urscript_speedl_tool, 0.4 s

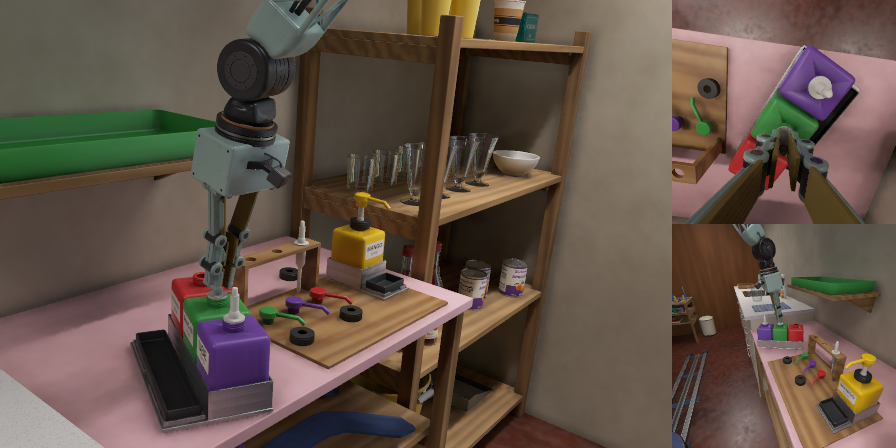R -160 397 991, -16 98 13, -63 0 -78, 11. Base. Camera 580, 2 29 96, 100 -7 0

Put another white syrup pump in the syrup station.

speedl(in_tool([0.000, 0.000, 0.000, 0.00, 0.00, 0.00]), a=5)
rq_move(196)
set_base([0.000, 0.000, 0.000])
